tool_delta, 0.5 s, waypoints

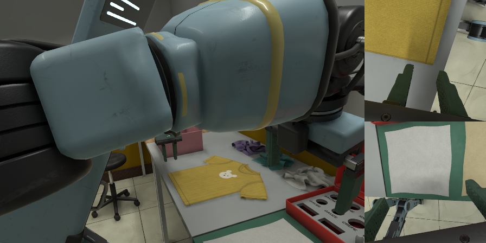R 172 188 327, 8 96 28, 44 22 -87, 110. L -90 386 940, 0 100 0, -96 0 -29, 34. Base. Camera 466, -2 24 97, 100 10 0

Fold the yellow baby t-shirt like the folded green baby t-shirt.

R495437640526494483500 L500500501 B500500500
